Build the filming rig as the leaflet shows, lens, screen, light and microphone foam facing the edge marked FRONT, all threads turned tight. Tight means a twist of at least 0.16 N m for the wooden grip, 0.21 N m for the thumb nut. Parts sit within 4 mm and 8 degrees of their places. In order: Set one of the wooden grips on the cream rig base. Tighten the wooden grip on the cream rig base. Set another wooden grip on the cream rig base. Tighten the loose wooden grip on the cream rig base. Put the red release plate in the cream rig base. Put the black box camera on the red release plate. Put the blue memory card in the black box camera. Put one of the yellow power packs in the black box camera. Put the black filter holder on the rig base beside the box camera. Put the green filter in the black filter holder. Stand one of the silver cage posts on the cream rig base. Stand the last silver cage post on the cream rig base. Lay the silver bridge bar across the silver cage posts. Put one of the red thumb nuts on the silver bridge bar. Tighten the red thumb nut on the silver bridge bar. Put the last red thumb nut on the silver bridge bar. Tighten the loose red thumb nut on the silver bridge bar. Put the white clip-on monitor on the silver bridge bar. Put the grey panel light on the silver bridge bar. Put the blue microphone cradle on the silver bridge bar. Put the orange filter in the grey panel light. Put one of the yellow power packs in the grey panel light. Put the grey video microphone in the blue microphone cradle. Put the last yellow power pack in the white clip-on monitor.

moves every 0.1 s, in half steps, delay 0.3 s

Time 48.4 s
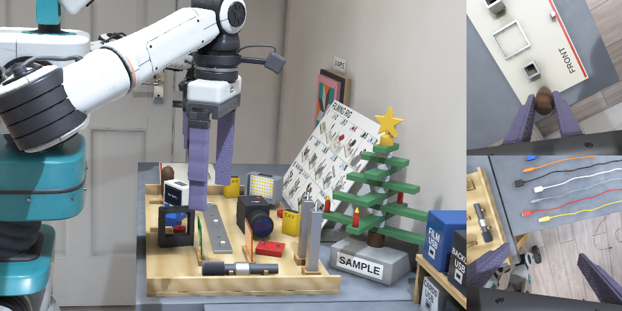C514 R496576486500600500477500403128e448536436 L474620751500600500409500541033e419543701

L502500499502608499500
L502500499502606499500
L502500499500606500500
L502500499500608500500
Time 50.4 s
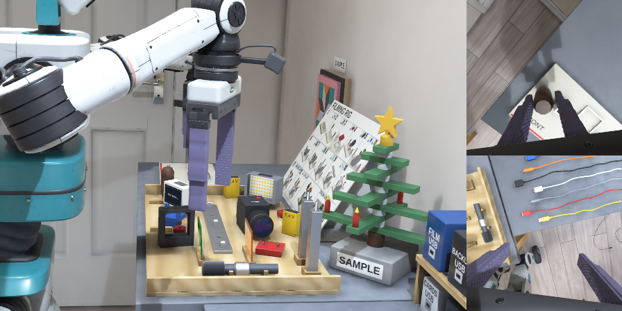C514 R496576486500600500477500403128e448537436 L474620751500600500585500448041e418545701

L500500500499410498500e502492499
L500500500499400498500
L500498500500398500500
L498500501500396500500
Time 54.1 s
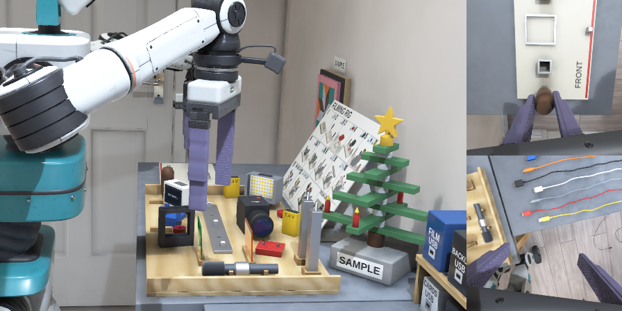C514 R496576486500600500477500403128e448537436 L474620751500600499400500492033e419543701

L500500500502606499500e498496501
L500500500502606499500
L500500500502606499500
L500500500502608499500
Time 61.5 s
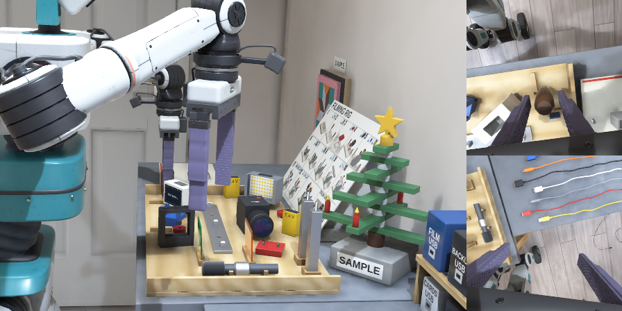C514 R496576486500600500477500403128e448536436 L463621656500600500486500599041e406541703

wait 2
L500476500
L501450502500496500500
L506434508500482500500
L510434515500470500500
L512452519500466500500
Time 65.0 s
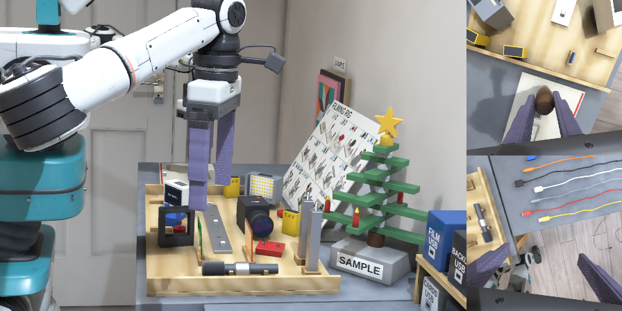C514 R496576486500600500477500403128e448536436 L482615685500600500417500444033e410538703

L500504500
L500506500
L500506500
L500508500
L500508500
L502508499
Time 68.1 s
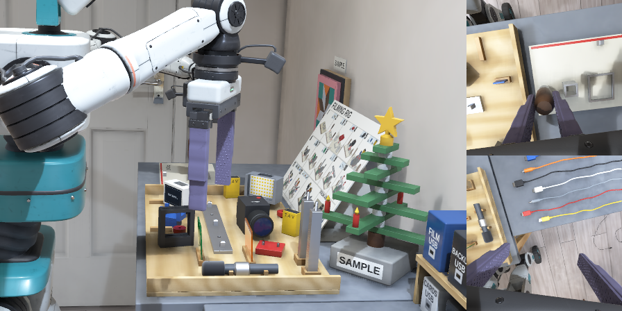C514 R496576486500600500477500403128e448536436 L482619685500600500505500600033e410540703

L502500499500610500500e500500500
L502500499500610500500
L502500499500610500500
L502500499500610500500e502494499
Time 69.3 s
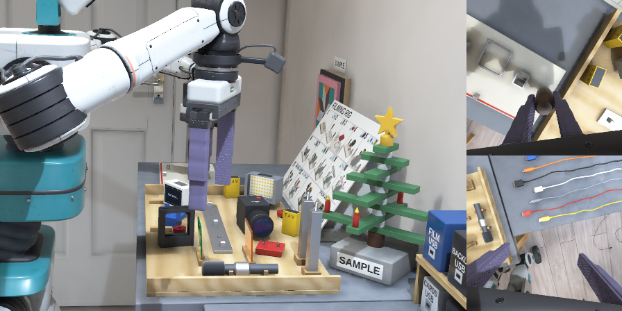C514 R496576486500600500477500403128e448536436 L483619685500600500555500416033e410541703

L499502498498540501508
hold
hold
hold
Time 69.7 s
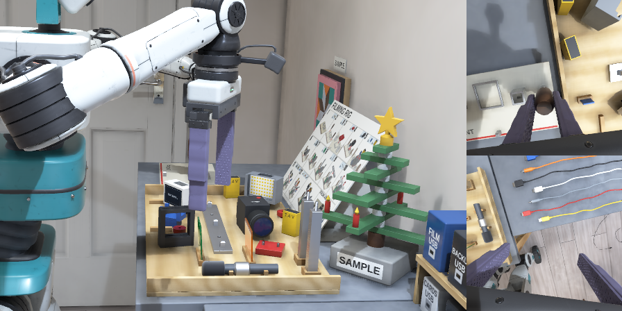C514 R496576486500600500477500403128e447536436 L483619685500600500505500400033e410541703

hold
L501500502500496500500
L501500502500484500500
L500498500500466500500
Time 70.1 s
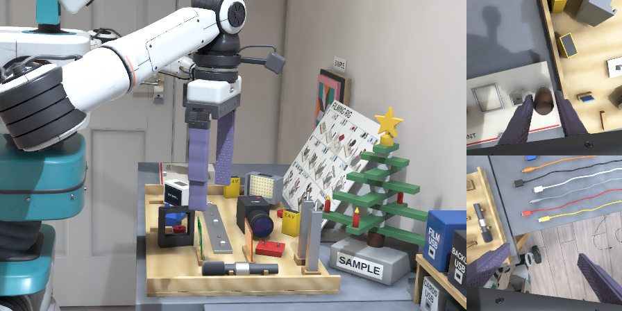C514 R496576486500600500477500403128e447536436 L482620685499600500504500400041e411541703

L500498500500434500500
L500500500500406500500
L500500500500392500500e502494499
L500500500500390500500
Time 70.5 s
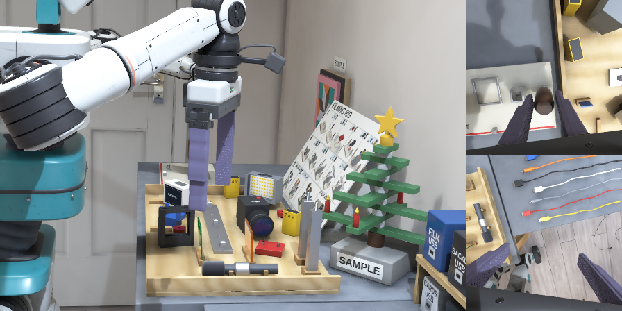C514 R496576486500600500477500403128e447536436 L483619685500600499533500405041e410541703

L500500500500390500500
L500500500501390502500
L500500500501390502500
L500500500500390500500e502494499
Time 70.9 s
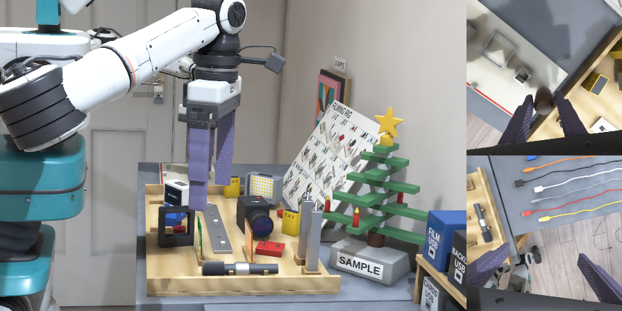C514 R496576486500600500477500403128e448536436 L483619685500600499592500460041e410541703

L500500500500390500500
L500498500500392500500
L500500500500392500500
L500502500500390500500
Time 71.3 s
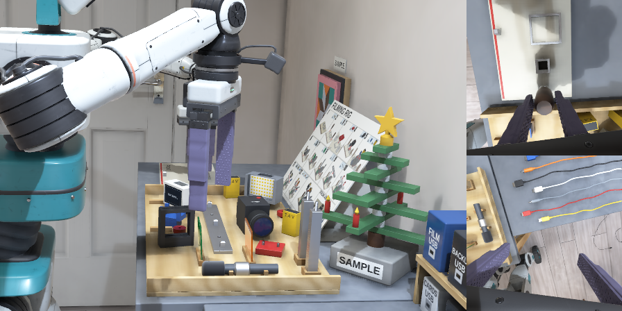C514 R496576486500600500477500403128e448536436 L483619685500600500591501541041e411540702

L500502500500390500500
L500500500500390500500e500496500
L500498500500390500500
L500500500500390500500
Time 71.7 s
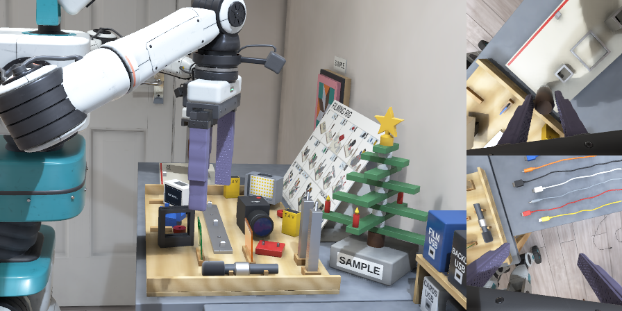C514 R496576486500600500477500403128e448536436 L483620685500600499541501591041e411541703

L498502501501390502500
L500500500501390502500e502494499
L502500499500392500500
L502498499500392500500
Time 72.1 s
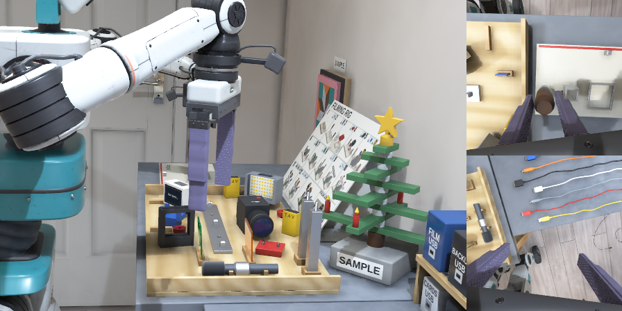C514 R496576486500600500477500403128e447536436 L482620685500600499450500586041e410541703

L500500500500390500500
L498500501501390502500
L500500500501390502500e500496500
L500500500500392500500
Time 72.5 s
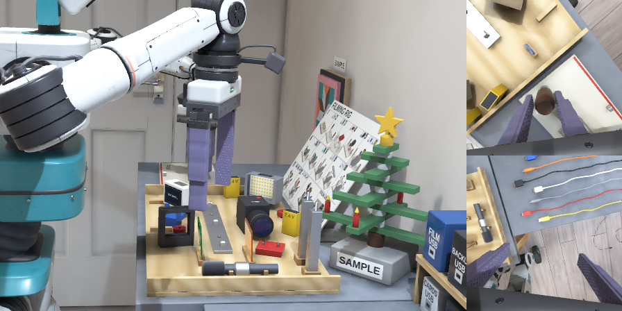C514 R496576486500600500477500403128e448536436 L483619685500600499402500521041e410540703

L500500500500400500500
L500500500500416500480
L500500500500448500500
L500500500500480500500
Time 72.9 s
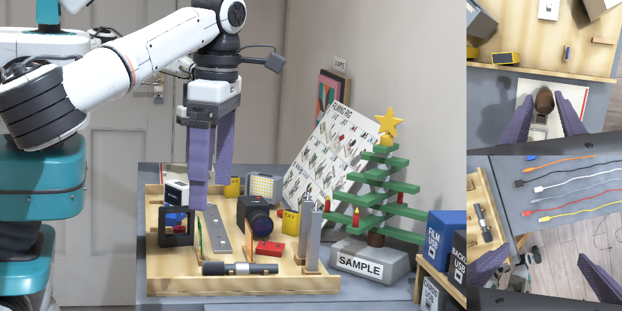C514 R496576486500600500477500403128e448536436 L483619685500600500412500452041e410540703

hold
hold
hold
hold
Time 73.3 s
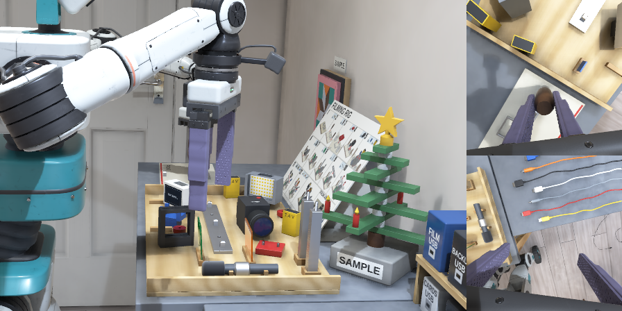C514 R496576486500600500477500403128e448536436 L483619685500600500433500426033e410540703

L500500500500544500500e502492499
L500500500500590500500
L500500500500606500500
L500500500500606500500
L500500500500606500500
L500500500500606500500
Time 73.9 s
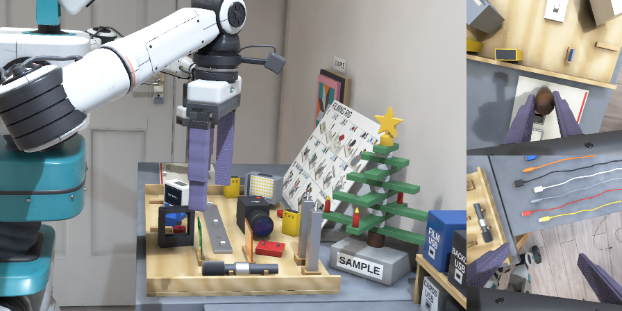C514 R496576486500600500477500403128e448536436 L483619685500600500404500471033e410540703

L500500500500606500500e500498500
L500500500500606500500
L500500500500606500500
L500500500500606500500e502494499
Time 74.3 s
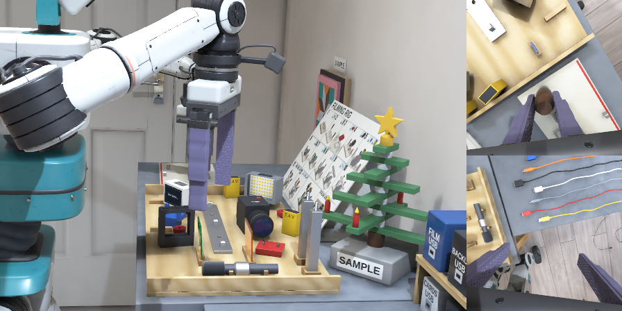C514 R496576486500600500477500403128e448536436 L482620685500600500413500549033e410540703

L500500500500606500500
L502500499499606498500
L502500499499606498500
L502500499499606498500
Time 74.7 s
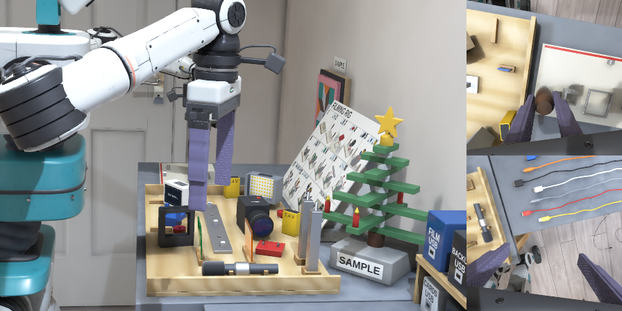C514 R496576486500600500477500403128e448536436 L482620685500600500475500597033e411540703

L502500499499606498500
L502500499499606498500e500500500
L502500499499606498500
L502500499497606500500
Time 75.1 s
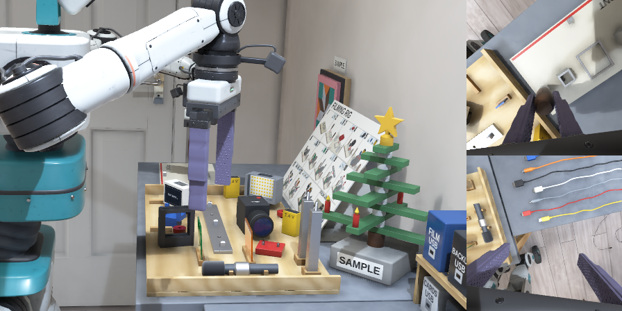C514 R496576486500600500477500403128e448536436 L482620685500600500544500590033e410540703

L502500499497606500500
L502500499499606498500e502494499
L502500499500606500500
L500500497500608500500
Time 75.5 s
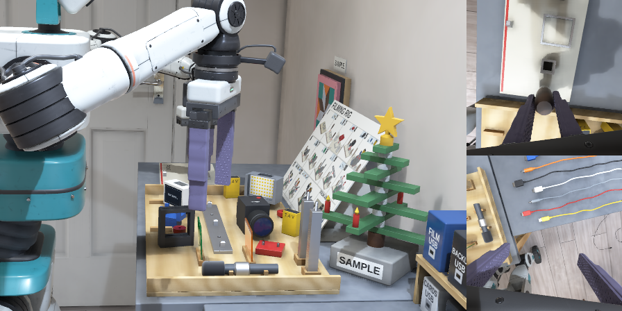C514 R496576486500600500477500403128e447536436 L482620685500600500598500521033e410541703

L500500497500608500500
L499500498498606501500
L499500498498606501500
L499500498500604500500e500500500
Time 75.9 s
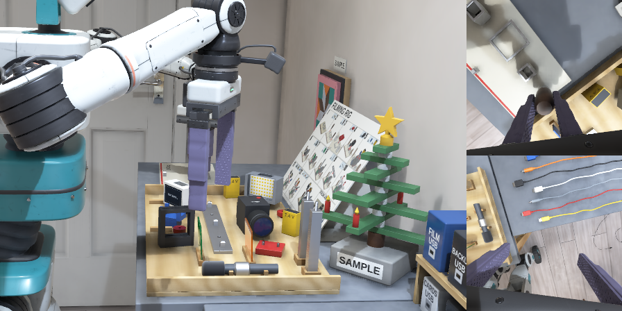C514 R496576486500600500477500403128e448536436 L483620685500600500582500443033e410541703

L499500498500588500500
L500500500498568501510
L500500500498538501508
L500500500500512500500
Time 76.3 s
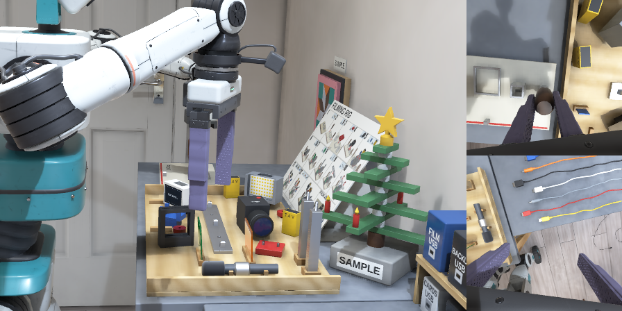C514 R496576486500600500477500403128e447536436 L483620685500600500521500402033e410541703

hold
hold
hold
L500500500500496500500
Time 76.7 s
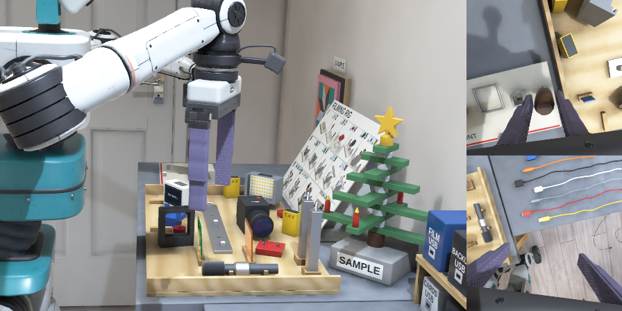C514 R496576486500600500477500403128e447536436 L483620685500600500504500400041e410541703

L500500500500484500500
L499500498500466500500
L499500498500434500500e502494499
L500500500500406500500
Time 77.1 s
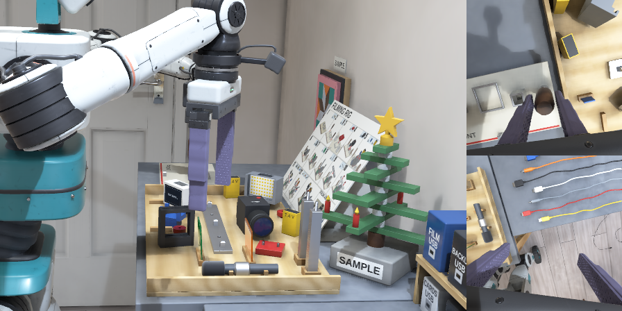C514 R496576486500600500477500403128e447536436 L483620685500600500510500400041e410541703

L501500502500394500500
L500500500500390500500
L500500500500390500500
L500500500500390500500e502492499
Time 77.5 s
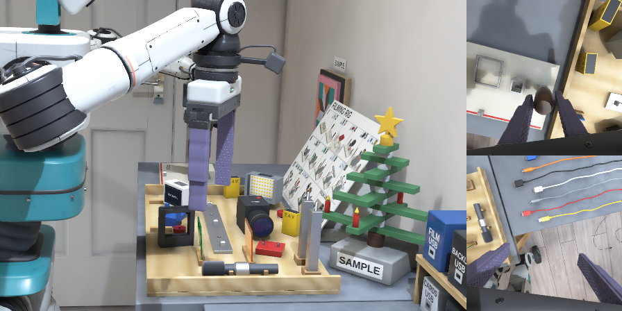C514 R496576486500600500477500403128e448536436 L483620685500600500567500426041e410541703

L500500500500390500500
L500498500500390500500
L498500501500390500500
L500502500500390500500
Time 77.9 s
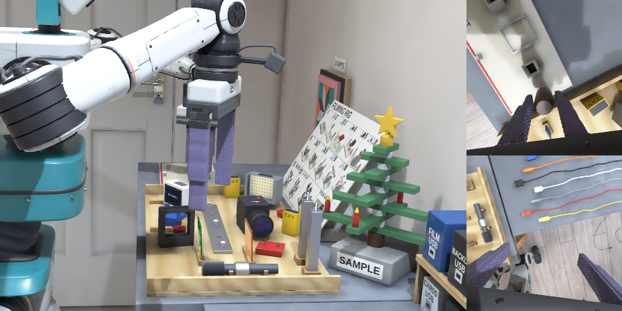C514 R496576486500600500477500403128e448536436 L483620685500600500600500500041e411540703

L500500500500390500500
L500500500500390500500e500498500
L500500500500390500500
L500500500500392500500
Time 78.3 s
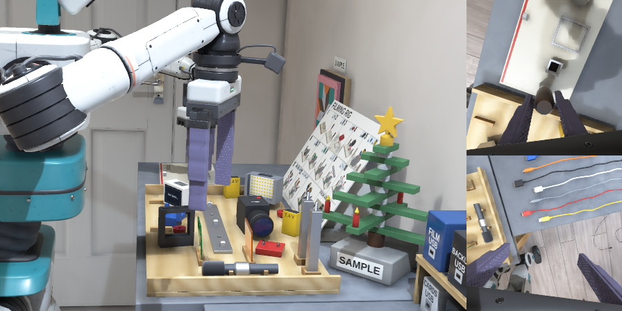C514 R496576486500600500477500403128e448536436 L483620685500600500567500575041e411541703

L500500500500392500500e502494499
L500500500500390500500
L500498500500390500500
L500500500500390500500
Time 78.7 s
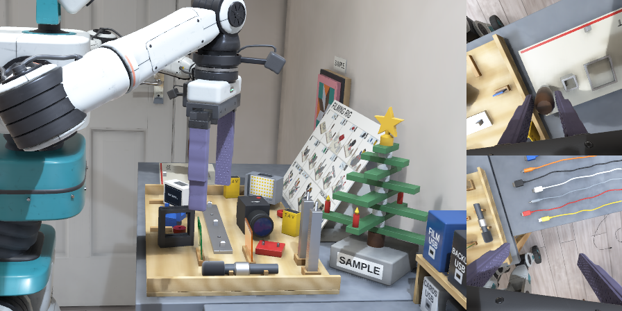C514 R496576486500600500477500403128e447536436 L482620685500600500490500599041e411540703

L500502500500390500500
L500500500501390502500
L500500500501390502500e500496500
L500500500500390500500
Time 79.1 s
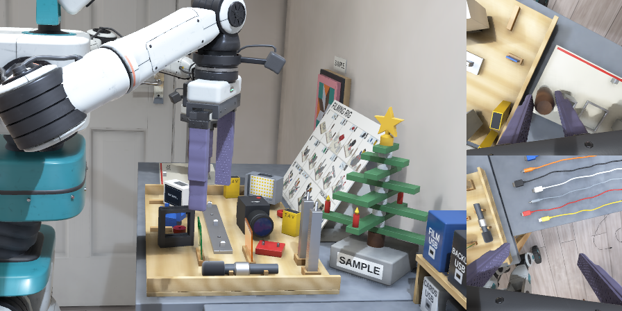C514 R496576486500600500477500403128e448536436 L483620685500600499419500559041e410540703

L500500500500390500500
L500500500500392500500e502494499
L500500500500402500500
L502498499500416500480
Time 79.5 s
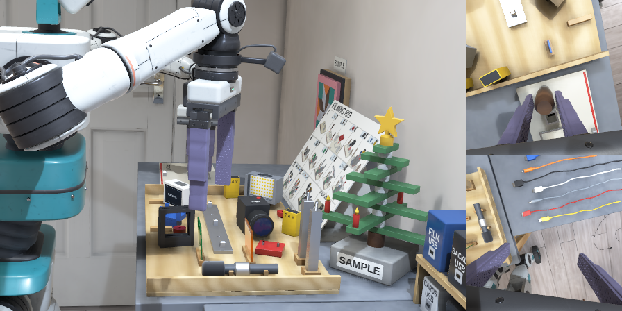C514 R496576486500600500477500403128e447536436 L482620685500600500402500479041e410540703

L500500500498448501500
L500502500500480500500
hold
hold
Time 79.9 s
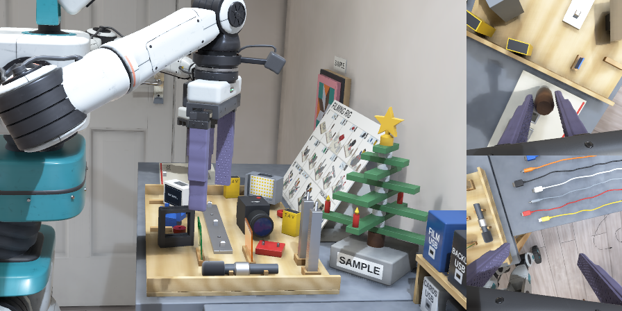C514 R496576486500600500477500403128e448536436 L483620685500600500430500429041e410540703

hold
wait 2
L500500500500544500500
L500500500500590500500
L500500500500606500500
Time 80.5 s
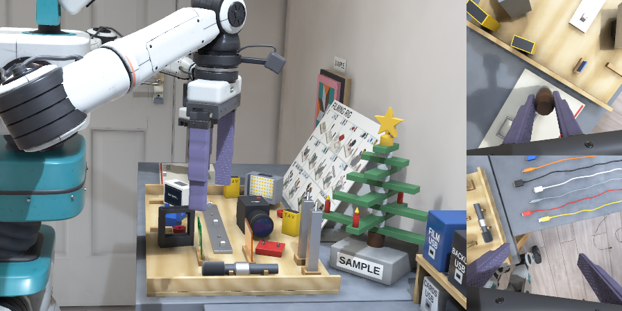C514 R496576486500600500477500403128e448536436 L483620685500600500433500426033e410540703

L500500500500606500500e500498500
L500500500500606500500
L500500500500606500500
L500500500500606500500
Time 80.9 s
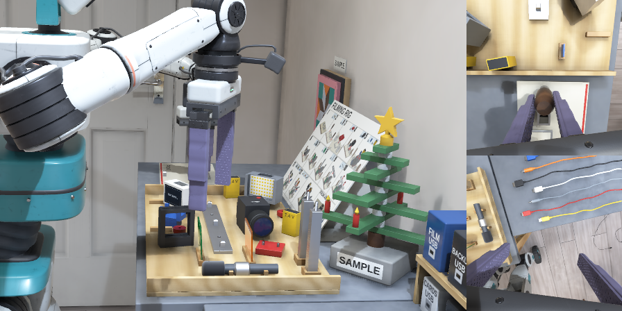C514 R496576486500600500477500403128e448536436 L483620685500600500400500491033e410540703

L500500500500606500500e502494499
L500500500500606500500
L502500499499606498500
L502500499499606498500
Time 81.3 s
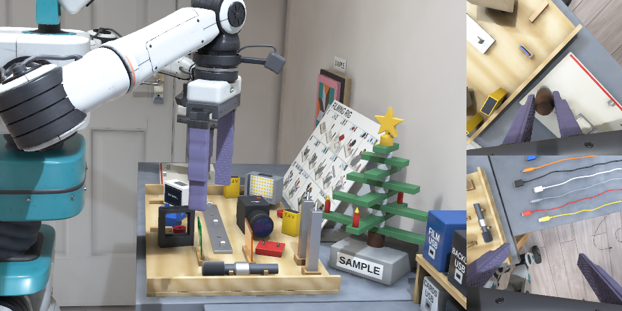C514 R496576486500600500477500403128e448536436 L482620685500600500424500565033e411540703

L502500499499606498500
L502500499499606498500
L502500499499606498500e500498500
L502500499499606498500
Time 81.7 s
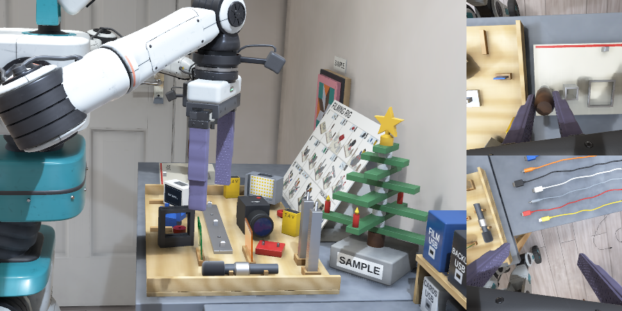C514 R496576486500600500477500403128e448536436 L482620685499600500485500599033e411540703

L502500499499606498500
L502500499497606500500
L502500499497606500500e502494499
L500500497497606500500
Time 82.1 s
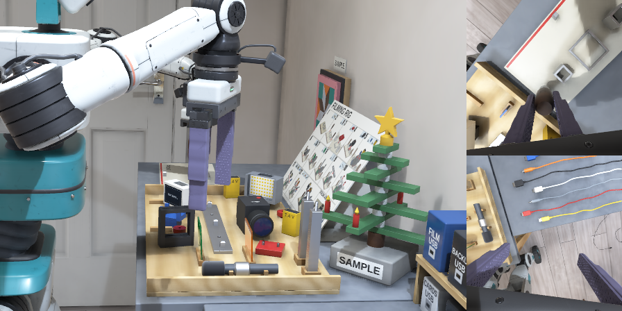C514 R496576486500600500477500403128e447536436 L482620685500600500569500573033e410541703

L500500497500606500500
L500500497500606500500
L500500497498606501500
L500500497498606501500
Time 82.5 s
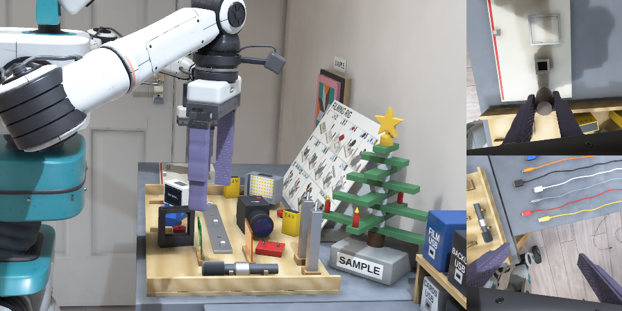C514 R496576486500600500477500403128e448536436 L482620685500600500600500501033e410540703

L500500497498608501500
L500500497498608501500e500498500
L499500498498602501500
L499500498498588501500
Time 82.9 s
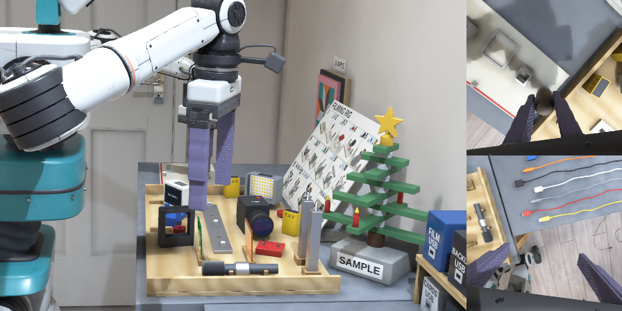C514 R496576486500600500477500403128e448536436 L483620685500600500569500428033e410541703

L499500498498568501510
L499500498498538501508
hold
hold
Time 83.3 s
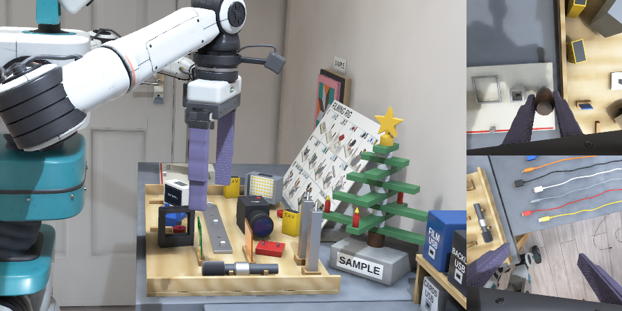C514 R496576486500600500477500403128e447536436 L483620685500600500510500401033e410541703

hold
L500500500500500500500
L500500500500498500500
L500500500500484500500
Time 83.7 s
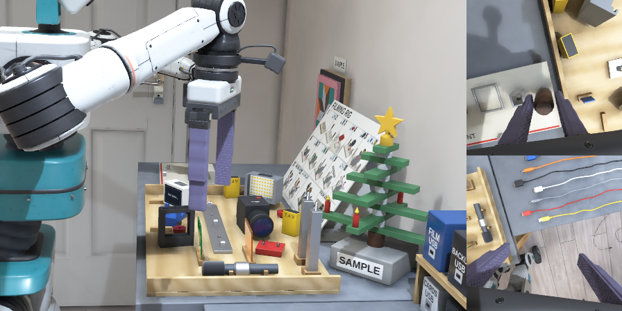C514 R496576486500600500477500403128e447536436 L483620685500600500505500400041e410541703

L500498500500466500500
L500498500500434500500e502492499
L500500500500404500500
L500500500500392500500
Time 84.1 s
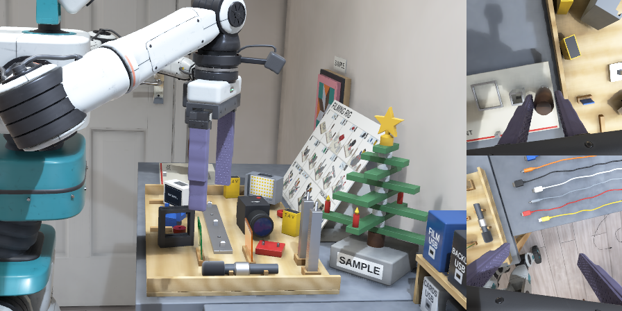C514 R496576486500600500477500403128e447536436 L483620685500600500518500402041e410541703

L498500501500390500500
L500500500500390500500
L500500500500390500500e502492499
L500500500500392500500
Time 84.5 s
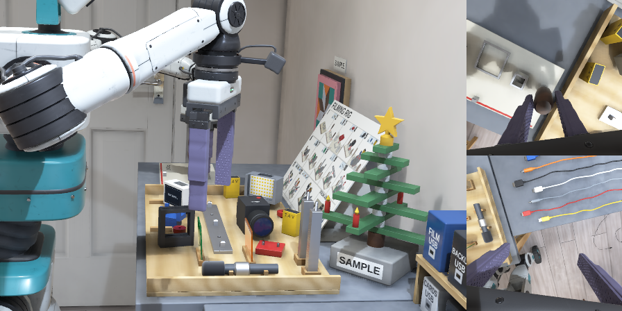C514 R496576486500600500477500403128e448536436 L483620685500600500582500442041e410541703

L500500500500392500500
L500502500498390501500
L501500502500390500500
L500498500500390500500
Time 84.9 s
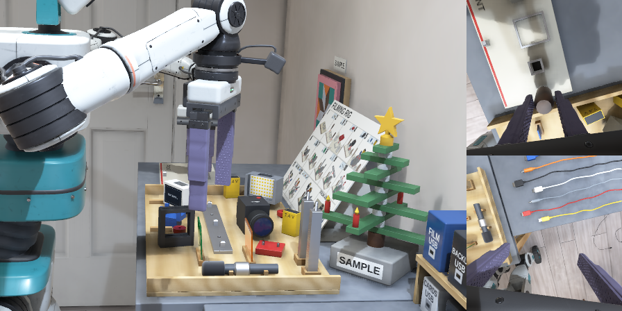C514 R496576486500600500477500403128e448536436 L482620685500600500598500521041e410540703

L500500500500390500500e500498500
L500500500500390500500
L500500500500390500500
L500500500500390500500
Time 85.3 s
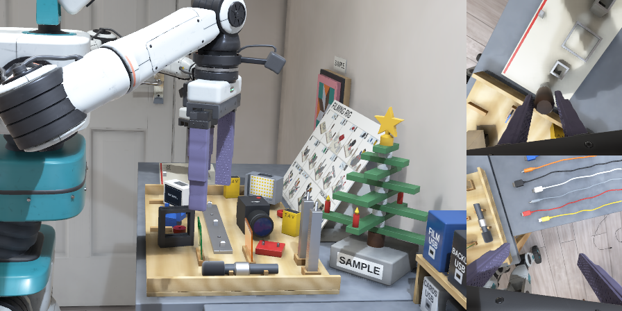C514 R496576486500600500477500403128e448536436 L483620685500600500558500581041e410541703

L500500500500390500500e502494499
L500500500500392500500
L500500500500392500500
L500500500501390502500
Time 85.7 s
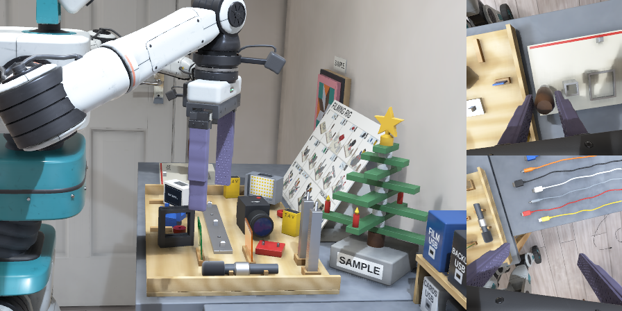C514 R496576486500600500477500403128e447536436 L482620685500600500468500595041e410540703

L500500500501390502500
L500500500500390500500e502492499
L498500501500390500500
L500498500500390500500
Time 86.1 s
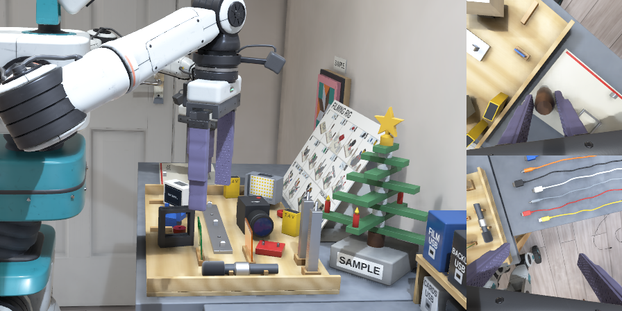C514 R496576486500600500477500403128e448536436 L483620685500600500409500541041e411540703

L499502498500392500500
L500500500500402500500
L500500500500416500480
L500500500500448500500
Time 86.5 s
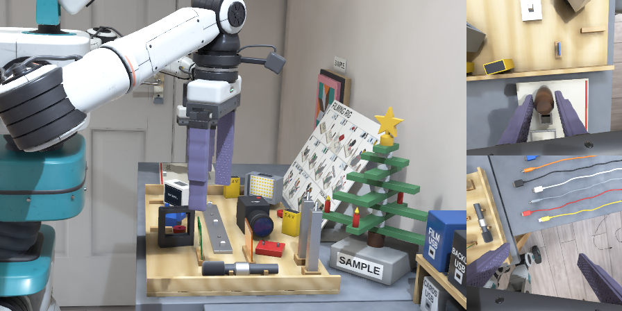C514 R496576486500600500477500403128e448536436 L482620685500600500408500460041e410540703

L500500500500480500500
hold
hold
L500500500498500501500
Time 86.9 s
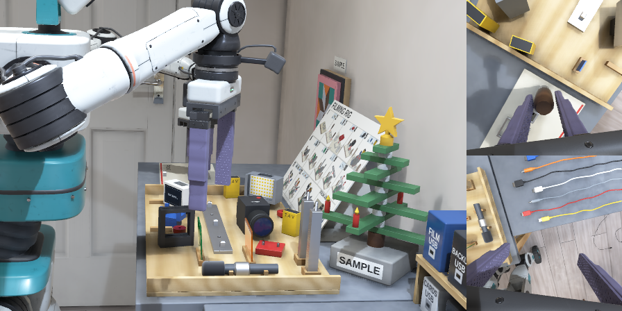C514 R496576486500600500477500403128e448536436 L482620685500600500432500427041e410540703

hold
hold
hold
L500500500500544500500
